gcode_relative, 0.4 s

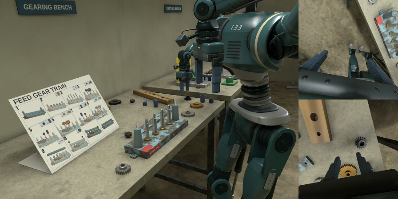R 149 -461 82, 1 -1 -100, -83 -56 0, 44. L 324 261 307, 0 0 -100, 0 -100 0, 110. Base. Camera 618 923 492, -17 -94 -30, -98 19 -6

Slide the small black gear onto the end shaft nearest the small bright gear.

T1 G91 G1 X-29.0 Y-33.3 Z-19.2 A0.3 B0.4 C-0.1 S43.6
